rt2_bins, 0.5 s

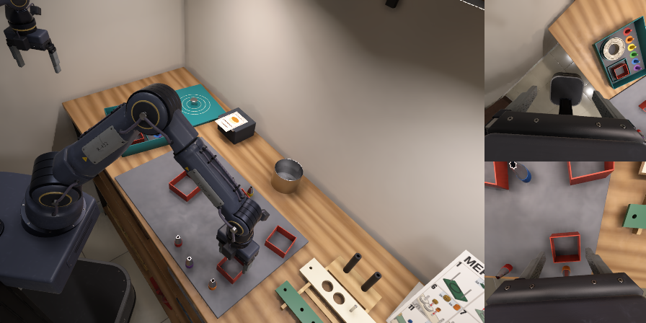R 18 -670 935, 0 0 -100, -58 -82 -1, 79. L 472 57 1154, 0 0 -100, 0 -100 0, 110. Base. Camera -399 -638 1791, 68 -1 -73, 11 -99 12

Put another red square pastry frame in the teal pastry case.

0 128 128 124 128 128 128 72 128 128 128 128 128 128 0 128 128 128
